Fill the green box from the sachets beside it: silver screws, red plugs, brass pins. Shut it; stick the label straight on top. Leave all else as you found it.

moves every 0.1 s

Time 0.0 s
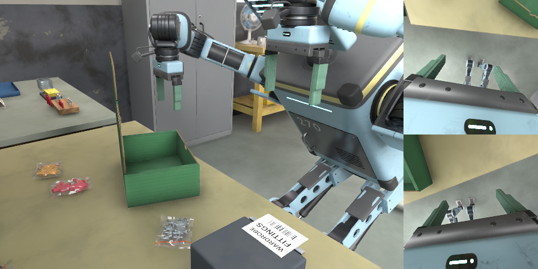C522 R477565468500600500451500587110e492526542 L544539393501600500452500588110e603515353

R500500500500500500480
R497502499500498500500
R493504498499495500500
R487508497499491501500
R480512496499487502500
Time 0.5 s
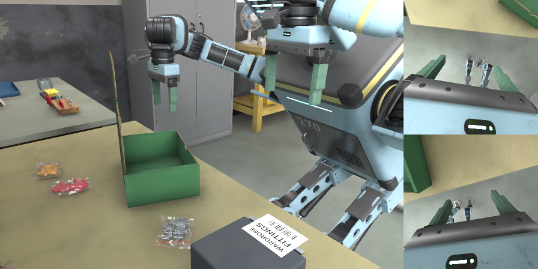C522 R474566467500600499445500583090e491528541 L544539393500600500452500588110e603515353

R476514494498485502500
R475515493498484501500
R475515493498483501500
R475514494498483502500
R474514494498483502500e498507493
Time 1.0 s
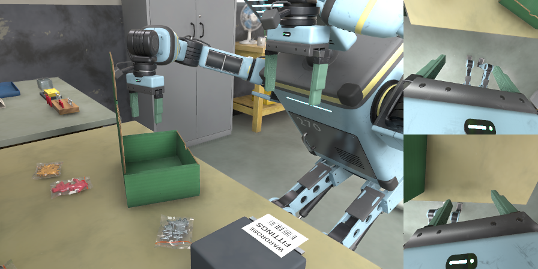C522 R459575464498600495420502560090e489534537 L544539393501600500452500588110e603515353

R474514493498483502500
R474514493498484502500
R474515494498484502500
R474515494498483502500
R474515494498484502500
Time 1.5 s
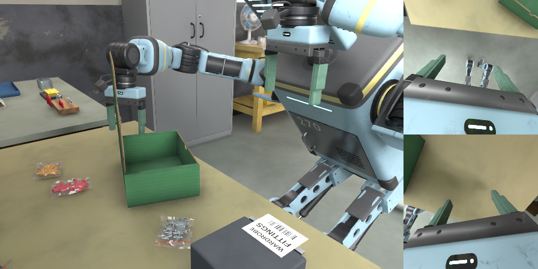C522 R446583460498600491406501535090e488539530 L544539393501600500452500588110e603515353

R478512494498487502500
R485509496499490501500
R492504498499494501500
R497502499
hold
hold
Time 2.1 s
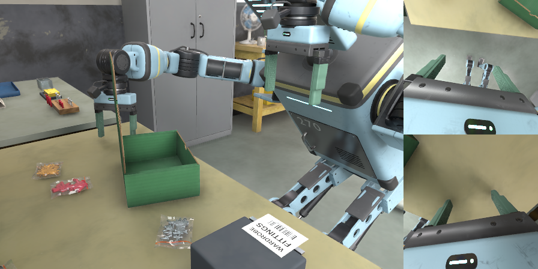C522 R439587458498599488402500519090e487542525 L544539393501600500452500588110e603515353

hold
R500495500e500503498 L501496500e493508498
R500487500e500510495 L501488501e489507498
R500480500e502511491 L500481501e494493501
R500477501e504507488 L501477500e500482503
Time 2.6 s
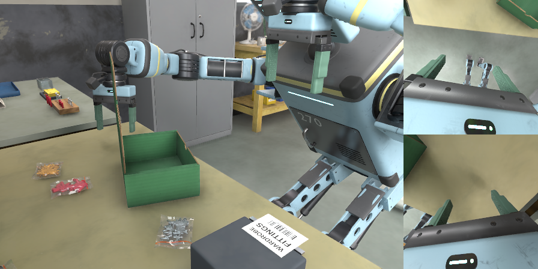C522 R439580458498599488402500519090e488545523 L545532393500600500452500588110e600515353

R500479500e506503486 L501479500e502481503
R500486500e506502486 L499485499e502483502
R499494499e506504487 L498493499e502488500
R499500500e503506491 L498499499
R500502500
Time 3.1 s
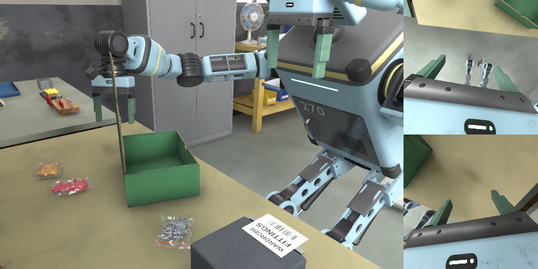C522 R439575458498599488402501519090e491547517 L544527393501600500452500588110e601507354

L500500500
hold
hold
B502498502
B507493507
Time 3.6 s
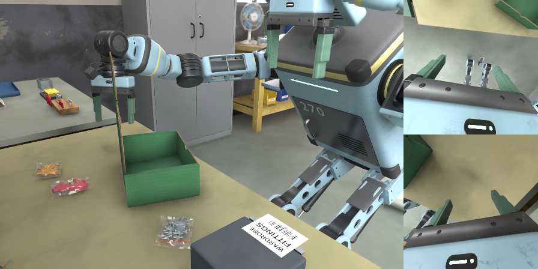C522 R439575458498599488402500519090e490547516 L545527393500600500451500587110e600507354

B513486513
B519480519
B524475525
B529471529
B531469531
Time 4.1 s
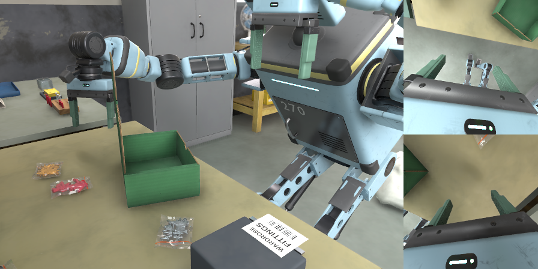C522 R426575448499599488401500511090e473547510 L537527391500600500445500583110e596507357

B532468532
B531469531
B529470529
B526473526
B522478522
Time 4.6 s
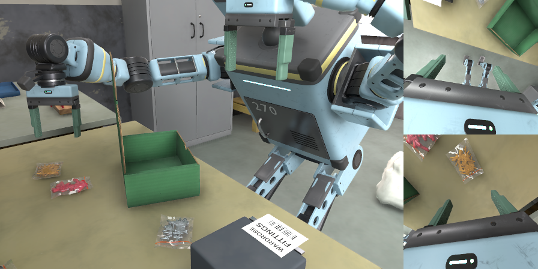C522 R409575431500599488400500500090e448547499 L525527388500600500435500576110e588507360

B516484516
B509491510
hold
hold
hold
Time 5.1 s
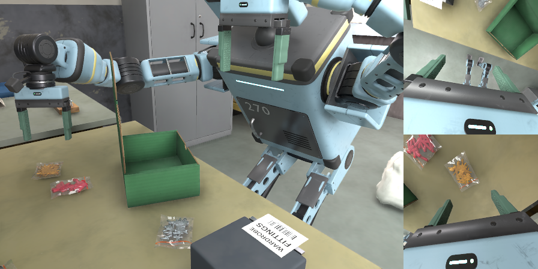C522 R405575426501599488400500496090e442547494 L523527386500600500433500574110e586507361

hold
hold
hold
hold
R503500493500497500503 L496499504505496502487
R505502485501494500500 L491499509512492503500
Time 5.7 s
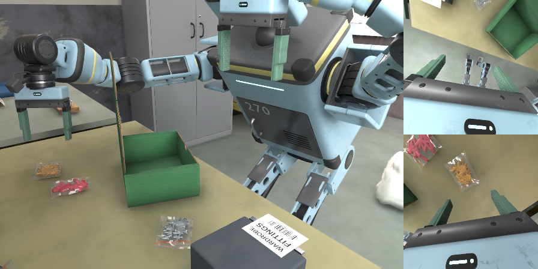C522 R405575425501599488400500495092e442547493 L522527387499600503431497572104e586508361

R508506477501491500500 L485498514519486505500
R509511474501490500500 L479495518526481506500
R506516480501493501500 L476491519529479506500
R503522489500496501500 L474488518530478505500e503514494
R501525496 L473484515531478503500e502512495
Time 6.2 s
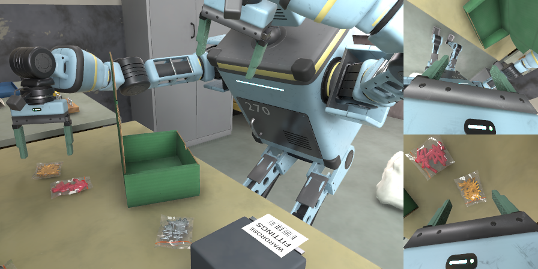C522 R409582415502599490402500481093e448546483 L510523396481587546413463534097e586514358

R500522498 L473480511531479501500e501514495
R500517499 L473477507531479499500e500513496
R500511499500500500460 L473475503532480498500e501514496
R500506500500500500460 L474474498532480497500e500514496
R500501500500500500460 L475472493532481496500e501511497
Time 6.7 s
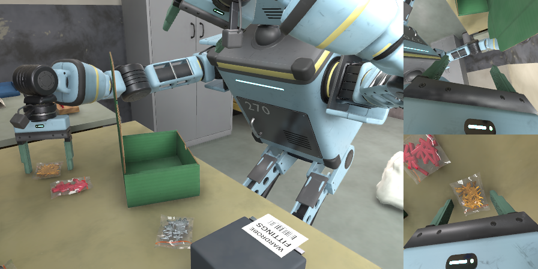C522 R409590414502599489402500480078e448551484 L495510399457550575411464474097e586521356

R500501501500500500460 L475472488533482495500
R499500500500500500460 L474471484533483494500
R499500500500500500490 L475472480533483493500
R500500500500500500490 L477474476533484493500
R500500500500500500490 L478476471534485493500
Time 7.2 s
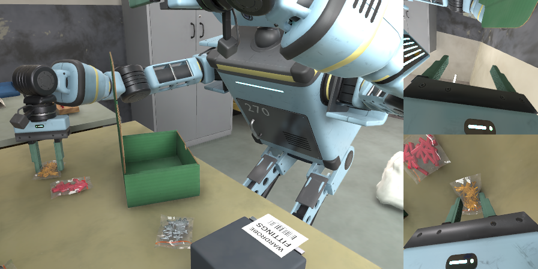C522 R409591414502599490402500481035e448551484 L482495390435508575425506434097e585527355

R500499500500500500490 L479478468534486493500
R500491501500500501490 L479481465535487492500
R500481504500500501490 L480484462535488492500
R500470511500501500491 L482488461535489492500e502503500
R501463520500502500492 L483492458535489493500
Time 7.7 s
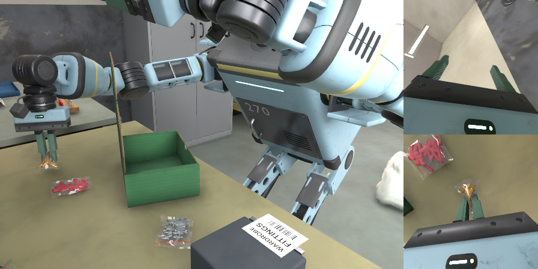C522 R409583416502599490402500481008e447548486 L470485369417476551446560441097e585531354

R503462529500503502500 L485496457535489493500
R506468535500504502500e480498537 L485503456536490492500
R511468537500504501500e480488544 L487504456536491493500
R518470538501504501500e485483545 L488509457536491494500
R525471535500504501500e489478543 L490511458536491494500
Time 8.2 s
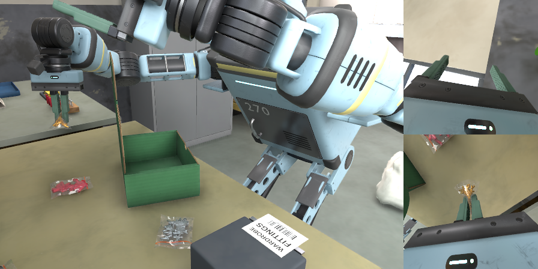C522 R414564435497599490401496488006e437542506 L463487345407466513464593488097e585532354

R530475533501504501500e493477543 L491519459536491494500
R535480529501503501500e496476536 L493524461536491494500
R540482524500503501500e499474532 L493528463536491494500
R544485519500504500500 L495530467535490495500
R547488514501504500495e505470519 L496534472535490495500e499496502
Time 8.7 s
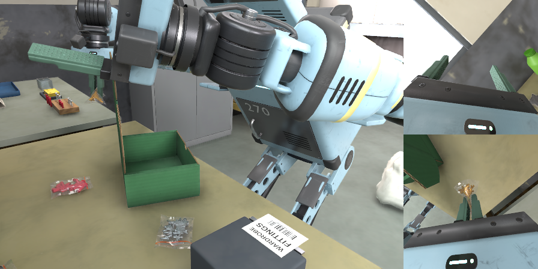C522 R434553450493599490400493495006e435531525 L459500324405481476471584546097e584529355

R549493506501503501500e506469509 L497539475536490494500e497491501
R550496500500504501500e504483496 L499542479536490494500e496490502
R548502490500504500500e503492481 L501544485535489494500e495494501
R545505481500503500500e504492470 L502548490536488494500e493499503
R538509472501503501500e506493462 L504548495535487493500e492500501
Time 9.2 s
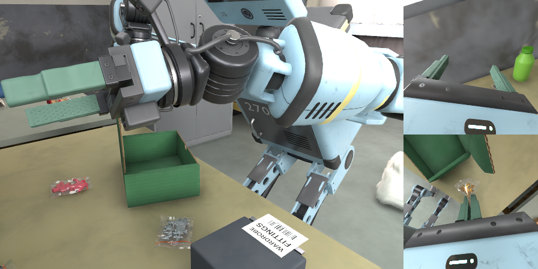C522 R460552447490599492400490501003e438521521 L459524314412516454464540584097e582526356

R532512465500503501500e508495458 L506549501534487492500e491502501
R523516460500503501500 L508550508533486491500e491503502
R516517456500503501500 L510551514534485490500e489504502
R509517455500503502500 L514548520532484489500e489502502
R505517456500503502500 L517546526531483487500e489502503
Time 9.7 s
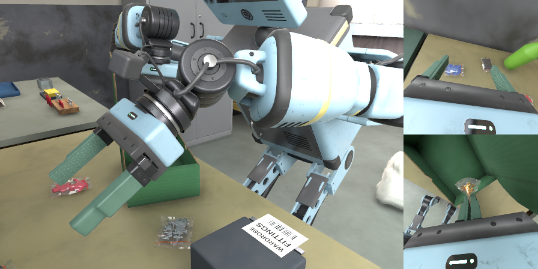C522 R471560428488599494401488507003e444521496 L463550318430556455444497583097e577528357

R502512466499502501500 L520541533530483485500e488501504
R501508478499501501500 L523540537528483483500e487501504
R500504489 L525534541525483482500e488498505
L529531544524483480500e487499505
L531521546521484479500e488499505
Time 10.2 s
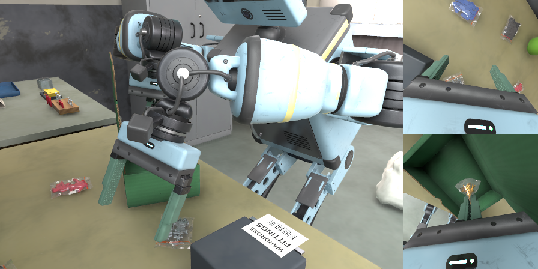C522 R472565414485599494401486510003e448521487 L478572341470593480414483548097e571527359

L532520544519485478500e487502505
L525513535514488482500e491502504
L516505522508493489500e493498503
L509504512504497493500e497501502
hold
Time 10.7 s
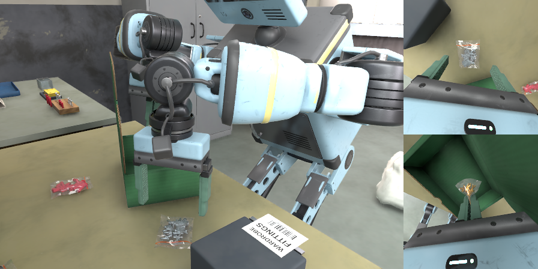C522 R472565414485599494401486510003e448522487 L489577357499600498404500529097e567528361

L500501500
hold
hold
hold
hold
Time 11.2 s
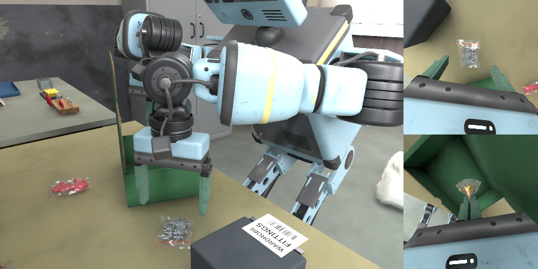C522 R472565414485599494401486510003e448522487 L490578357499600498404500529097e567528361

hold
hold
hold
hold
hold
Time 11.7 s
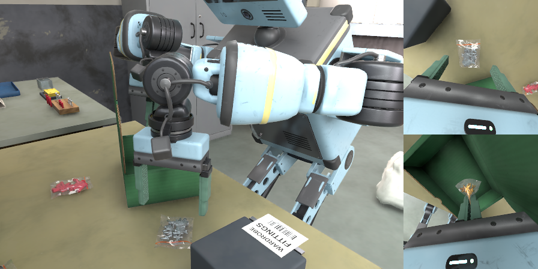C522 R472565414485599494401486510003e448522487 L489578357499600498404500529097e567528361

hold
hold
hold
hold
hold
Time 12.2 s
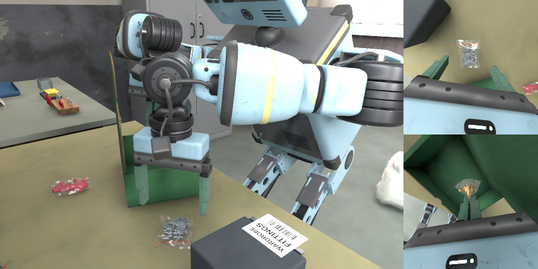C522 R472565414485599494401486510003e448522487 L489578357499600498404500529097e567528361

hold
hold
hold
hold
hold
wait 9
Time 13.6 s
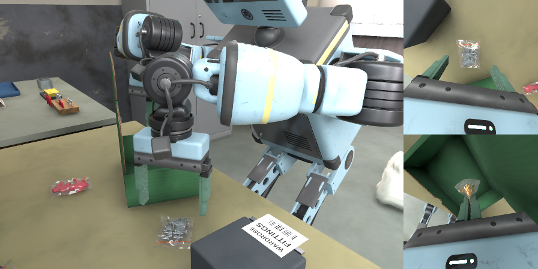C522 R472565414485599494401486510003e448522487 L489578357499600498404500529097e567528361

hold
hold
hold
hold
hold
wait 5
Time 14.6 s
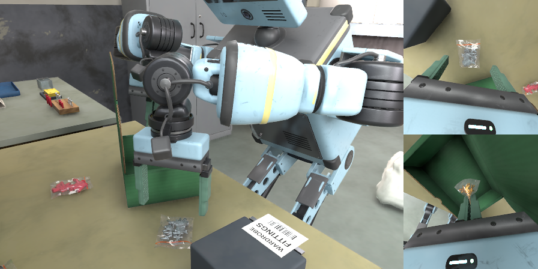C522 R472565414485599494401486510003e448522487 L489578357499600498404500529097e567528361

hold
hold
hold
hold
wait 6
R499506500 L501508500
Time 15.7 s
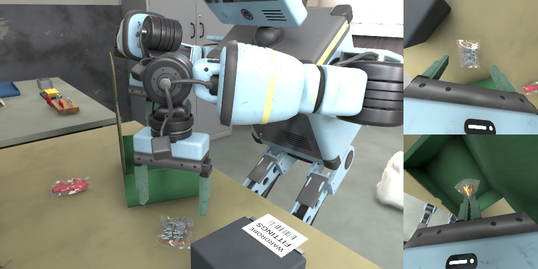C522 R472565414485599494401486510003e448522487 L489578357499600498404500529097e567528361

R499514500 L501517500
R499524500 L501525499
R499532500 L501527499
R499535501e496517501 L501522499
R500534501e497514501 L500513500501500500460
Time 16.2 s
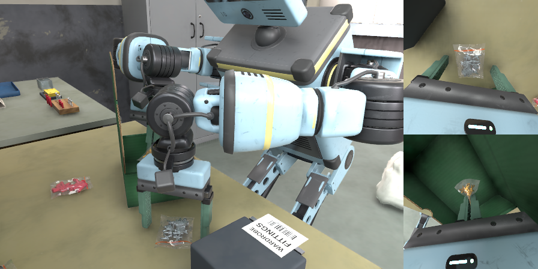C522 R472581415485599494401486510003e446530487 L490590357499600498404500529096e568534360

R500526501 L500506500500500500460
R499518500500501500540 L500503500500500500460
R500508500500501500540 L500500500500500501460
R500502500500500500534 L500500500500500501490
L499500501500500500490
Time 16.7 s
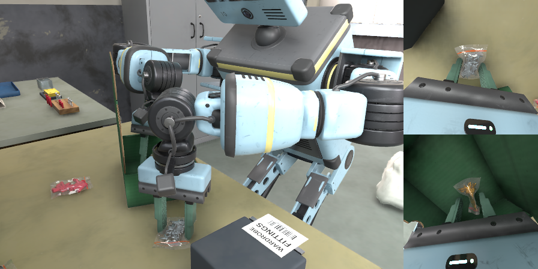C522 R472588415485599494402486510044e446533488 L490591357499600498404500529045e568535359

L500500500500500500490
L500500500500500500490
R500498500 L500500500500500500490
R500491500 L500500500500500500490
R500481500 L500499500500500500490
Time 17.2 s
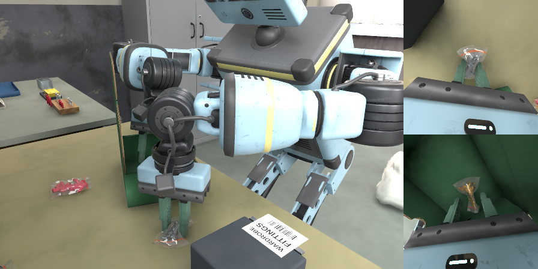C522 R472585415485599494402486510044e446533488 L490591357499600498404500529019e568535359

R501467502500501499500 L501492500500500500490
R502459506500504498540 L501482502500500500494
R503464514500508497540e499479509 L503468506500501501494
R504474521500513496540 L504459512500503502500
R504484525501515494540 L505458520500504502500e508477500
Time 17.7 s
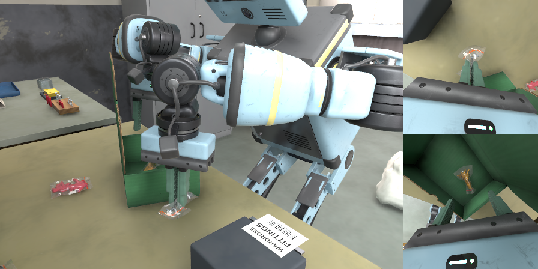C522 R473567422490599496404491525085e445524492 L492576361497600498405498532004e570529359

R504492526501516493532 L503462528499505503500
R502495527501517494500 L497469535499506503500
R501495528501517494500 L490475539500506503490
R498496528501517493500 L484483542500506503500
R495497527501516493500 L480490543499506504500e482491512
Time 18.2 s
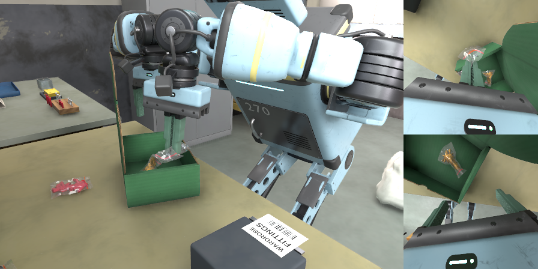C522 R473564437502600499416502555110e440524505 L487562381491600497410493542003e567521363

R492496526501516494500 L477499541499506504500e477495514
R490495527500517494500 L476506537500505503500e475499515
R487496526500517494500 L480511527500504502500
R485496524501516494500 L486509516500503502500
R483497522501516493500 L494506507
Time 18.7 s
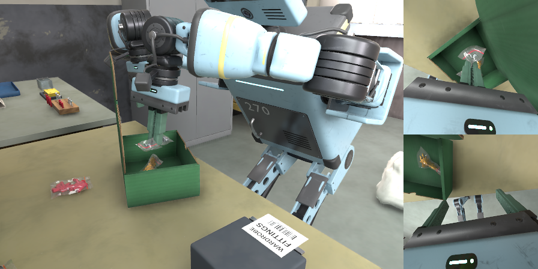C522 R466562451513599497439510578110e436526522 L477566396486599498414489549003e556520369

R480497521501517493500e499503531
R477497519501517494500
R475497517501516494500 L500499500
R472499513501516494500
R470500510501517494500
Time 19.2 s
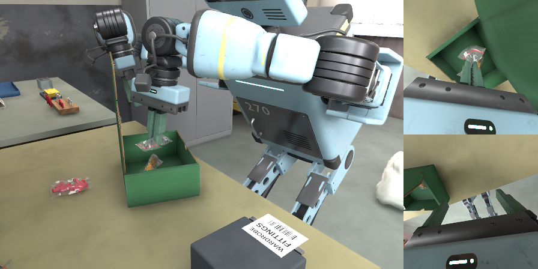C522 R452561460523597493468515594110e436529537 L477566396485599498414488549003e556521369

R469500505500517494500
R468501499500517494500
R468504491501517494500
R470506484501516494500e498500487
R474506477500516494500e498499482
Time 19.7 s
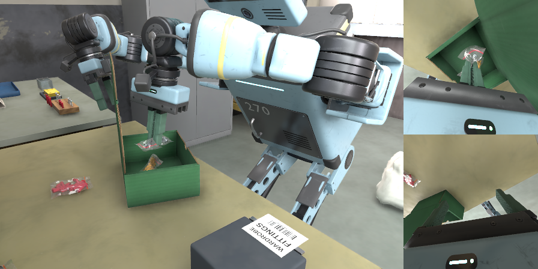C522 R435563456532594485502515599110e436531538 L477566396486599498414489549003e556521369

R477506472500517495500
R482509467501517495500
R486510463501517494500
R490510459500517494500
R494509458500516495500
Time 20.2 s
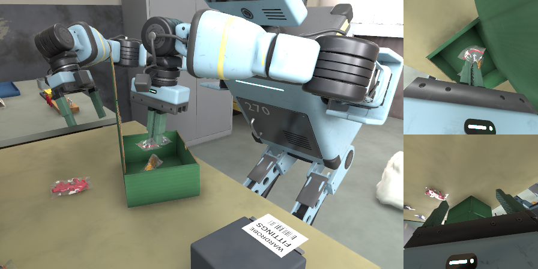C522 R427568436536590476535511593110e435533522 L477566396486599498414489549003e556521369

R497510455500516495500
R500511452500517494500e507502465
R502512451500517494500
R504511450500517494500
R506512449500517494500
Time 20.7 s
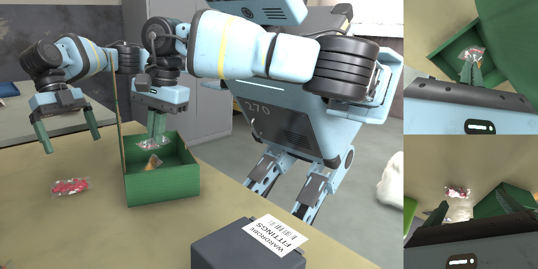C522 R428574410537586465563504577110e440535501 L477566396486599498414489549003e556521369

R506511451500516495500
R505509461500512496500
R503505474500508498500
R501502488499504499500
hold
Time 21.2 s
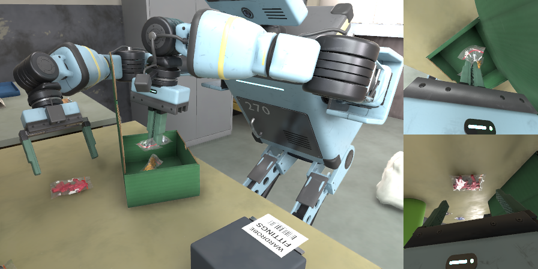C522 R429577395535584459575500566110e447538485 L477566396486599498414488549003e556521369

R500500500
hold
hold
hold
hold
hold
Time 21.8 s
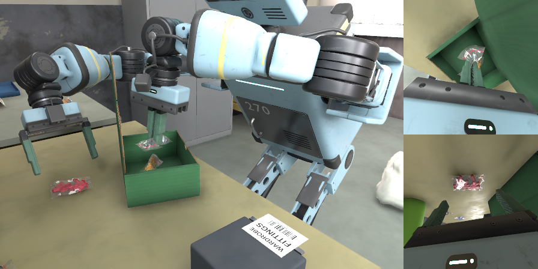C522 R430577395535584459575501566110e447538485 L477566396486599498414489549003e556521369

hold
hold
hold
hold
hold
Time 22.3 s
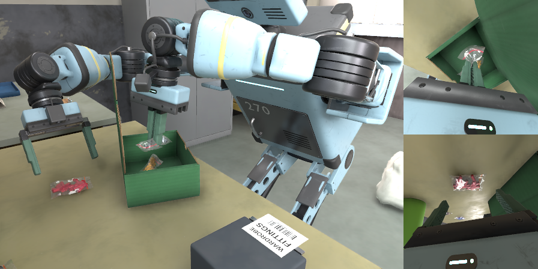C522 R430577395535584459575501566110e447538485 L477566396486599498414489549003e556521369

hold
hold
hold
hold
hold
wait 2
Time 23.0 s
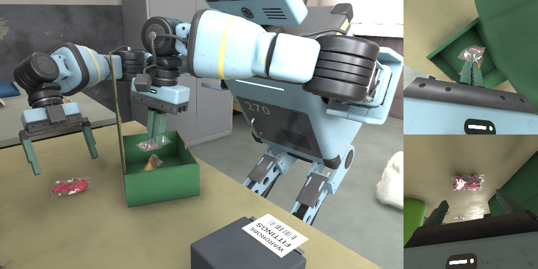C522 R430577395535584459575501566110e447538485 L477566396486599498414489549003e556521369

hold
hold
hold
hold
hold
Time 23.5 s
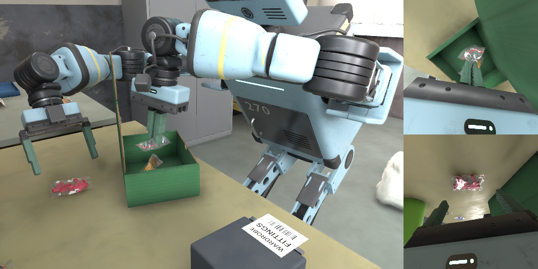C522 R430577395535584459575501566110e447538485 L477566396486599498414489549003e556521369

hold
hold
hold
hold
hold
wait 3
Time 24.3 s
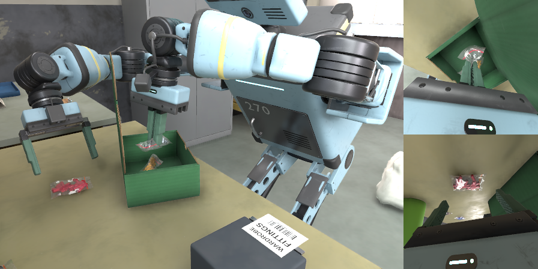C522 R430577395535584459575501566110e447538485 L477566396486599498414489549003e556521369

hold
hold
hold
hold
hold
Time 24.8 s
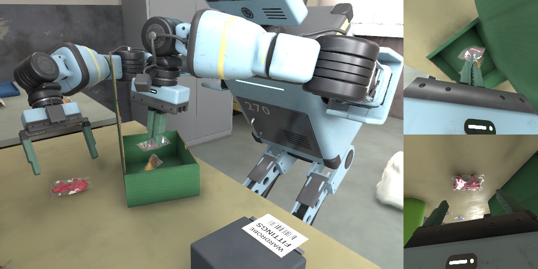C522 R430577395535584459575501566110e447538485 L477566396486599498414489549003e556521369

hold
hold
hold
hold
hold
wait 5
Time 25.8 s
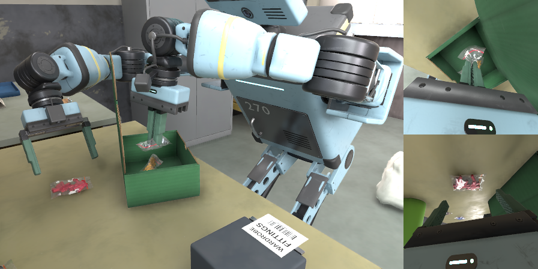C522 R430577395535584459575501566110e447538485 L477566396486599498414489549003e556521369

hold
hold
hold
hold
hold
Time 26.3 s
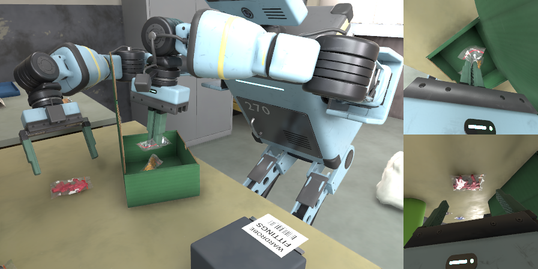C522 R430577395535584459575501566110e447538485 L477566396486599498414489549003e556521369

R500499500501503500500 L500507500
R499498500502506501500 L500515500
R499501499502507501500 L500524500
R499505499502508501500 L500531500
R500513498501506500500e497502505 L500536500
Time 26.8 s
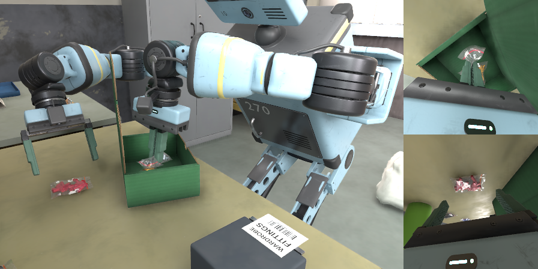C522 R429579394529586458582500557110e445537487 L477578396486599498414489549003e556526368

R501519496500503500500 L500534500e500514497
R502521496 L500526500
R503520496 L500518500499500500540
R502516497 L500509500499500500540
R501510498 L500503500500500500530
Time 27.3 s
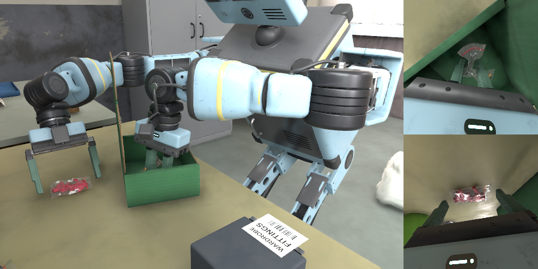C522 R430589393529586457583500555110e446542487 L477588396486599497414489549035e556532367

R501505499 L500500500
hold
R500500500
R500500500500500500460
R500500500500500500460
